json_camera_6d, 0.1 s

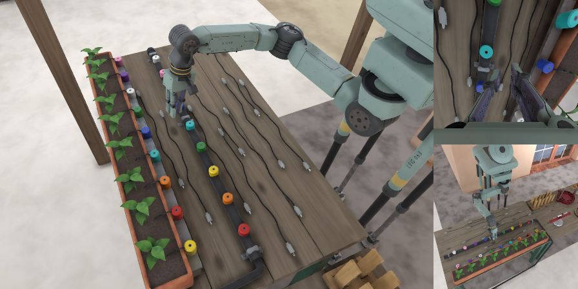R -138 -119 1033, -19 69 70, -77 33 -54, 20. Base. Camera 841, 0 -63 -78
{"arm": {"position": [-0.138, -0.119, 1.033], "rotation": [0.603, 0.645, -0.469, -0.774, 0.331, -0.541], "gripper": 0.020}, "base": [0.000, 0.000, 0.000]}

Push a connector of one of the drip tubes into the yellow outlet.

{"arm": {"position": [-0.149, -0.125, 1.039], "rotation": [0.583, 0.656, -0.479, -0.792, 0.326, -0.517], "gripper": 0.020}, "base": [0.000, 0.000, 0.000]}
